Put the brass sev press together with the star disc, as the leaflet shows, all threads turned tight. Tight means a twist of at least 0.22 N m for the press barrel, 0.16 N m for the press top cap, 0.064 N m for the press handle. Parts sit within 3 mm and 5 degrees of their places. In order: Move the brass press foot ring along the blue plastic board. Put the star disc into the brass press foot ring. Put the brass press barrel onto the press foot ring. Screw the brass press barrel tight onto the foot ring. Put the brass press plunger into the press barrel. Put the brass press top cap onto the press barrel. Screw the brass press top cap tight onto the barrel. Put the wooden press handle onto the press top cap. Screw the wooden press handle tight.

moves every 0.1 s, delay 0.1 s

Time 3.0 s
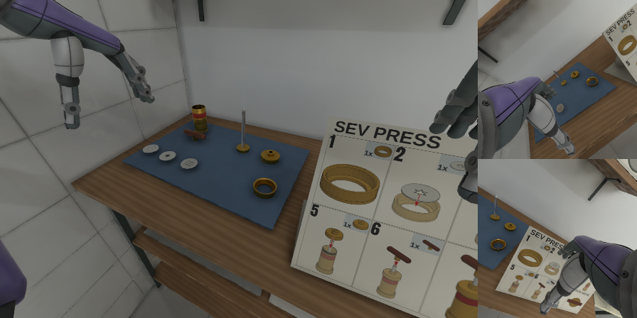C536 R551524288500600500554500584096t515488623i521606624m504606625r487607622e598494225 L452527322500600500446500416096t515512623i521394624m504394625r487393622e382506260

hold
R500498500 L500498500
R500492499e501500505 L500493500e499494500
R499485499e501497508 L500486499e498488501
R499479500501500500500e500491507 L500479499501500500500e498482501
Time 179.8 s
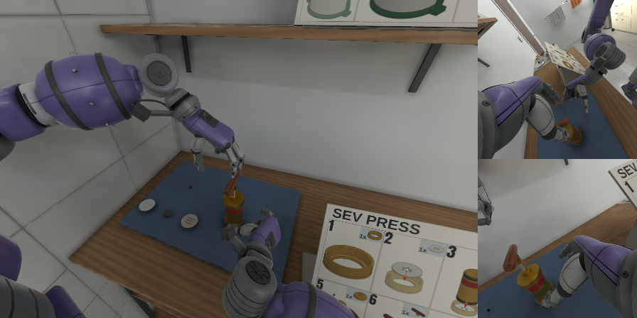C536 R506609331461556573588499548061t515495624i515598625m507543575r490540566e564595242 L487571338500600499402500519060t515491624i524416625m507416626r490460566e402531307

hold
hold
hold
hold
hold
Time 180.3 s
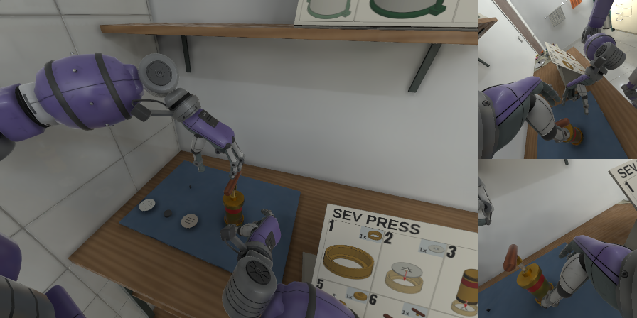C536 R506609331461556573588499548061t515495624i515598625m507543575r490540566e564595242 L487571338500600499402500519060t515491624i524416625m507416626r490460566e402531307

done
